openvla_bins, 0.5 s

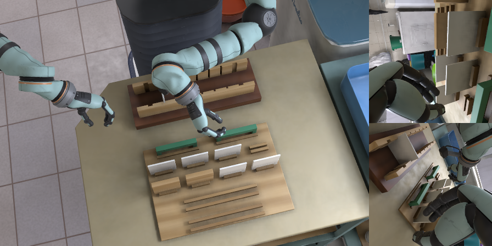R -218 -4 1174, 10 68 73, 99 -15 0, 26, tips 13 20 105, 18 58 106, 4 59 105. L 89 6 1196, 73 20 65, -9 -92 39, 12, tips 12 -27 104, 18 -52 105, 4 -52 105. Base. Camera 1232, -5 -39 -92

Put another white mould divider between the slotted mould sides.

128 128 128 128 128 128 84 128 128 128 128 128 128 128 128 128 145 165 130 127 116 106 39 128 128 128 128 128 128 128 128 128 128 128 128
